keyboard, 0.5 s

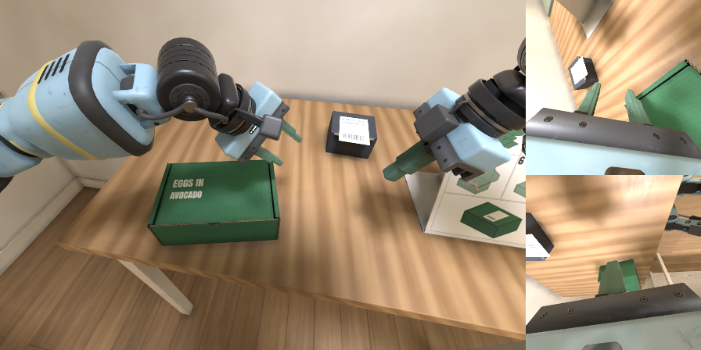R 212 265 249, -37 92 13, -8 11 -99, 0. L 42 273 318, 62 73 27, -62 67 -40, 45. Base. Head 1 47. Camera 1299, 0 74 68, 100 0 0

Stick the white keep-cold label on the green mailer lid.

R> d34 r5 s13 i4 q3 l2 L> d93 f33 w67 k1 q12 l14 x4
